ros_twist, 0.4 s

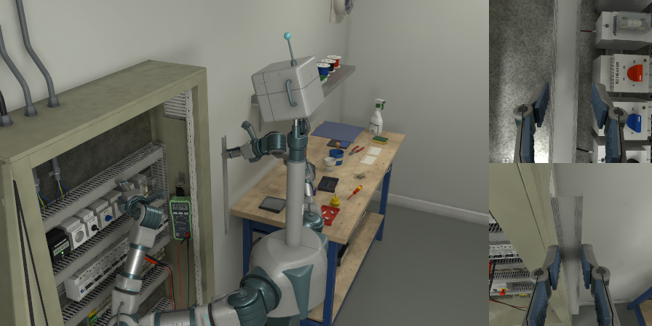R 386 -310 629, 93 -1 -38, -2 -100 0, 23. L 547 109 635, 87 -49 -5, -6 0 -100, 49. Base. Camera -484 1200 1427, 42 -80 -43, -88 -47 -1

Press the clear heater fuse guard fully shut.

right_twist: {linear: {x: -0.043, y: 0.170, z: -0.018}, angular: {x: 0.00, y: 0.00, z: -0.03}}
right_gripper: {position: 0.000}
left_twist: {linear: {x: -0.044, y: -0.212, z: 0.008}, angular: {x: -0.03, y: 0.40, z: -0.08}}
left_gripper: {position: 0.000}
cmd_vel: {linear: {x: 0.000, y: 0.000}, angular: {z: 0.000}}
